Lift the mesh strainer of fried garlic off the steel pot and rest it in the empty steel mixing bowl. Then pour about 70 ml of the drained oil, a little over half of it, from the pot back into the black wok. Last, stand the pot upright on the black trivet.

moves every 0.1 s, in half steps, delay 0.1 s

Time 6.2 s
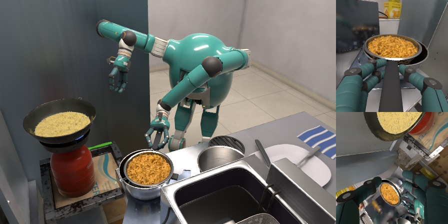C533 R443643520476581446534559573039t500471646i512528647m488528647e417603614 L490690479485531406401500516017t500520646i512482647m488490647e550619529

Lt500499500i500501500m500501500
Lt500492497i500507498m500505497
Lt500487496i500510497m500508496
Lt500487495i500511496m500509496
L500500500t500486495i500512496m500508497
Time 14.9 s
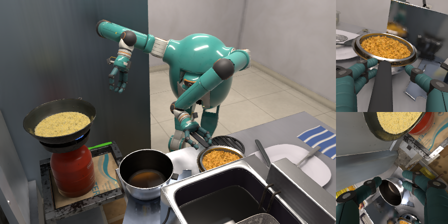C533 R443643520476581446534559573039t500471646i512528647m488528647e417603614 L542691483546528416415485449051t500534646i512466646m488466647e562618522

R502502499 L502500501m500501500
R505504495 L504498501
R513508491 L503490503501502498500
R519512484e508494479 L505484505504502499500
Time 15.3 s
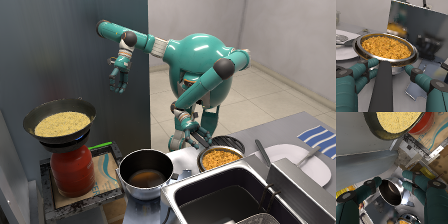C533 R444644519476581446534559573039t500471646i512528647m488528647e417603612 L542690483545529416415485449051t500534646i512466646m488467647e563617522

R524516480e512492472 L504472507507504498500
R530518475 L504462507512506495500
R537522471 L506452508514508494500e528446505
R542526468 L509446505516510494500e537434508
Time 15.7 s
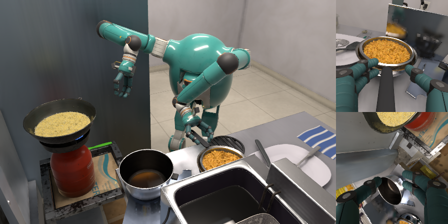C533 R451648513476581446534559573039t500471646i512528647m488528647e420602605 L543683485543534416413492452051t500534646i512466646m488467647e567608522

R542528468 L515444500519512497500
R542526468 L524440494523516498500
R542526466 L536440489525520501500
R545526465 L544438485524522502500e627446506
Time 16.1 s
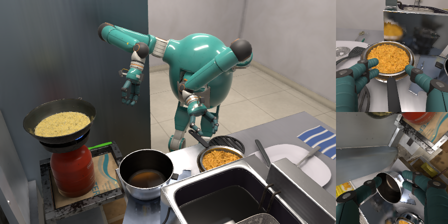C533 R460654506476581446534559573039t500471646i512528647m488528647e425603594 L548671484533547418407500463051t500534646i512466646m488467647e584593524

R544528467 L551440481524522504500e646470505
R542526468 L558444477526524505500e661490511
R542526466 L561444475525524507500e660506521
R544528467 L561444475524524504500e646512534
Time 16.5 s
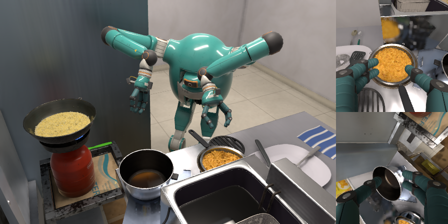C533 R469660499475581446534559573039t500471646i512528647m488528647e431604583 L559659480516564425402502480051t500534646i512466646m488467647e617590526

R542528466 L559444475524524502500e626520539
R540526467 L558444477527526501500e607526540
R540524467 L558444478527526499500e585524538
R541526470 L555444480527524499500e562524530
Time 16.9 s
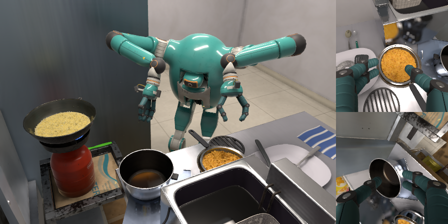C533 R478666491476581446534559573039t500471646i512528647m488528647e439607574 L571647476502577437400502499051t500534646i512466646m488467647e641595535

R539528469 L553446481528524497500e544520520
R538528467 L551450481526524497500e527508516
R534530466 L546452482524522496500
R529530469 L546454484524522496500
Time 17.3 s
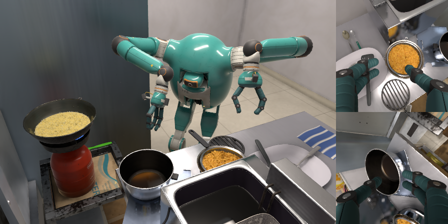C533 R486672484475581446534559573039t500471646i512528647m488528647e447611566 L582636472493588453401502517051t500534646i512466646m488467647e648597538

R525530469 L537458485519518497500
R522532471 L530468488515514498500
R518530474 L521478491511510499500
R513528477 L514486494507506498500
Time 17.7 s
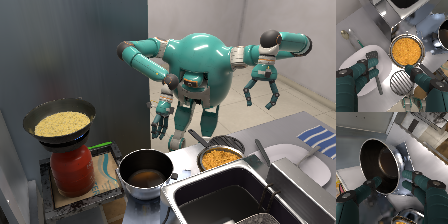C533 R491679478475581446534559573039t500471646i512528647m488528647e453616561 L589628469489593466404500529051t500534646i512466646m488467647e647596538

R510524480 L507494498504504499500
R507518483
R503512488 L500500500
R504508495
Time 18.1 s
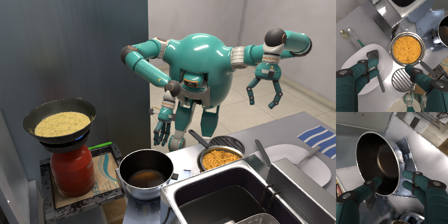C533 R493683474476581446534559573039t500471646i512528647m488528647e457619558 L589628469489594468405499530051t500534646i512466646m488467647e646596538

R502504499
hold
hold
R499506498
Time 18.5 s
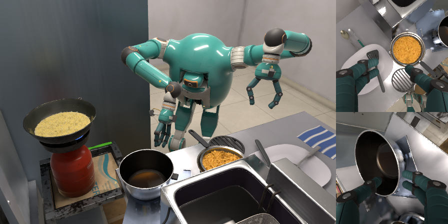C533 R493684474476580446533559573039t500471646i512528647m488528647e457620558 L589628469489594468405499530051t500534646i512466646m488467647e646596538

R497514497
R497526497
R497534495
R496544493
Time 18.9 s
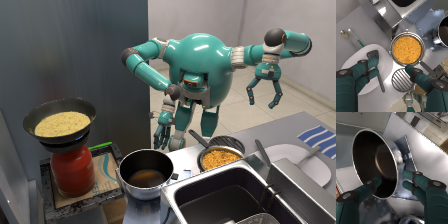C533 R492689473476580446534559573039t500471646i512528647m488528647e457623557 L589628469489594468405499530051t500534646i512466646m488467647e646596538

R494550492e508522492
R494552490
R494548490
R496544493
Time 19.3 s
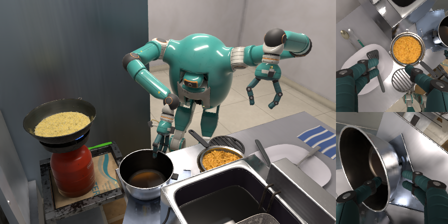C533 R491700471476580446533559573039t500471646i512528647m488528647e459628556 L589628469489594468405500530051t500534646i512466646m488467647e646596538

R498542493
R498534493
R499526496
R499516498
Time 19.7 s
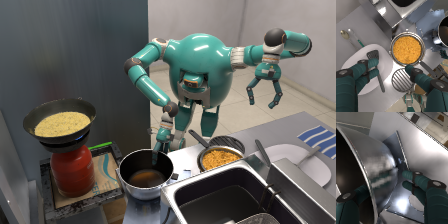C533 R491707470476581446533559573039t500471646i512528647m488528647e460634555 L589628469489594468405499530051t500534646i512466646m488467647e646596538

R499508498
R498504499
hold
R500500500
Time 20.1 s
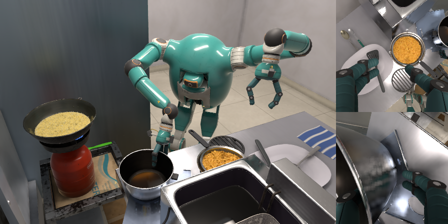C533 R491708470476580446533559573039t500471646i512528647m488528647e460634555 L589628469489594468405499530051t500534646i512466646m488467647e646596538

Rt500505500i500495500m500496500
Rm500495500
Rt500505500i500494500m500495500
Rt500506500i500494500m500495500
Rt500505500i500495500m500495500
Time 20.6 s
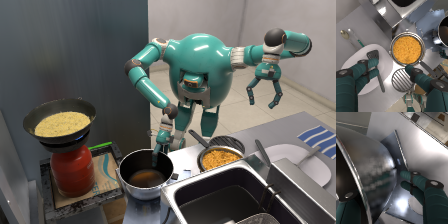C533 R491708470476580446533559573030t500476646i512523647m488523647e460634555 L589628469489594468405499530051t500534646i512466646m488467647e646596538

Rt500505500i500494500m500495500
Rt500505500i500494500m500495500
Rt500505500i500494500m500495500
Rt500505500i500494500m500495500
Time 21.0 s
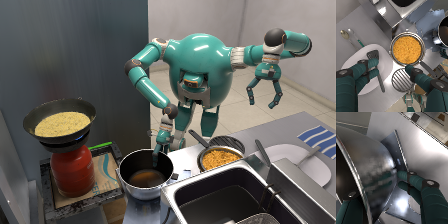C533 R491708470476580446533559573017t500482646i512516647m488518647e460634555 L589628469489594468405499530051t500534646i512466646m488467647e646596538

Rt500505500i500494500m500495500
Rt500505500i500494500m500495500
Rt500505500i500494500m500495500
Rt500505500i500494500m500495500
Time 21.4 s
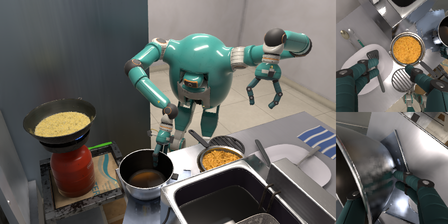C533 R491708470476580446533559573005t500488646i512509647m488512647e460634555 L589628469489594468405499530051t500534646i512466646m488467647e646596538

Rt500499500m500495500
Rt500499500i500499499m500494500
Rt500506497i500494497m500497498
Rt500517492i500488494m500491495
